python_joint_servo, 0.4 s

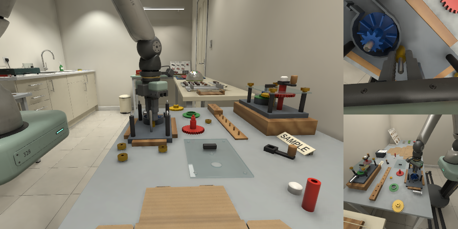R joints -9 28 20 123 -18 33 -3, 417 185 854, 0 0 -100, 70 -71 0, 16. Torso joints 491. Base. Camera 451 -409 1029, 5 96 -28, 100 -6 -1
arm.servo_j([-0.153, 0.485, 0.356, 2.138, -0.308, 0.567, -0.049])
arm.gripper.move(0.016)
torso.move(0.491)
base.move(0.000, 0.000, 0.000)

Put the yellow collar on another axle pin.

arm.servo_j([-0.153, 0.487, 0.356, 2.139, -0.310, 0.565, -0.047])
arm.gripper.move(0.031)
